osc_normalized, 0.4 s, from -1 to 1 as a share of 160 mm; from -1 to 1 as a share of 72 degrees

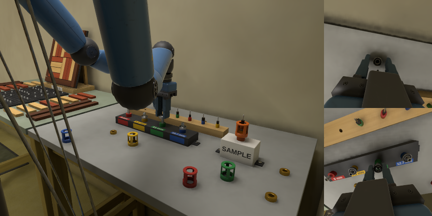R 463 -25 930, 0 0 -100, -8 -100 0, 26. L 691 169 874, 34 0 -94, 0 -100 0, 46. Base. Camera -171 -516 1203, 75 59 -30, 61 -79 0

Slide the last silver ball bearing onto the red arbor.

[0.003, 0.000, -0.025, -0.001, 0.001, -0.139, 1.00, 0.004, 0.000, -0.029, 0.000, 0.000, 0.000, 0.02, 0.000, 0.000, 0.000]
